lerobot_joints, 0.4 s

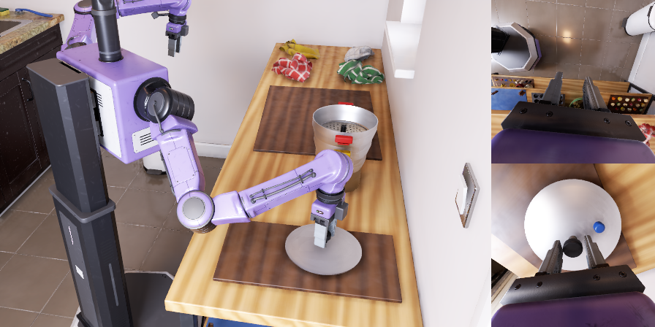R joints 148 137 62 100 -6 147 164, 231 -658 58, 0 0 -100, 97 23 0, 43. L joints 118 57 70 90 -34 -129 16, 519 362 233, -8 15 -98, 87 50 1, 40. Torso joints 734. Base. Camera -589 -1226 871, 59 62 -52, 73 -69 0
{"right_j1.pos": 148.1, "right_j2.pos": 136.7, "right_j3.pos": 62.2, "right_j4.pos": 100.3, "right_j5.pos": -6.2, "right_j6.pos": 146.7, "right_j7.pos": 164.4, "right_grip.pos": 46, "left_j1.pos": 118.4, "left_j2.pos": 57.0, "left_j3.pos": 69.9, "left_j4.pos": 89.6, "left_j5.pos": -34.2, "left_j6.pos": -128.7, "left_j7.pos": 15.7, "left_grip.pos": 43, "t1.pos": 733.6, "forward.pos": 0.0, "left.pos": 0.0, "turn_left.pos": 0.0}

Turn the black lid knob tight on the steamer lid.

{"right_j1.pos": 139.3, "right_j2.pos": 133.7, "right_j3.pos": 63.5, "right_j4.pos": 100.6, "right_j5.pos": 8.5, "right_j6.pos": 136.4, "right_j7.pos": 128.3, "right_grip.pos": 46, "left_j1.pos": 118.4, "left_j2.pos": 57.0, "left_j3.pos": 69.9, "left_j4.pos": 89.5, "left_j5.pos": -34.2, "left_j6.pos": -128.7, "left_j7.pos": 15.7, "left_grip.pos": 43, "t1.pos": 733.7, "forward.pos": 0.0, "left.pos": 0.0, "turn_left.pos": 0.0}
